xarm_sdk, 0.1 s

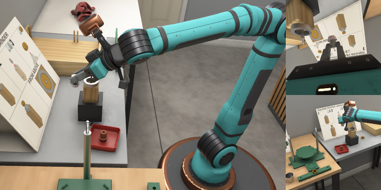R 673 79 205, 74 -25 -63, 33 95 0, 20. Camera 643 882 724, -19 -79 -58, -98 15 12
arm.set_servo_cartesian([672.6, 78.6, 205.1, 179.5, 51.0, 160.6])
arm.set_gripper_position(154)

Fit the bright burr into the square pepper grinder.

arm.set_servo_cartesian([642.4, 37.6, 235.2, 179.9, 50.4, 160.7])
arm.set_gripper_position(0)
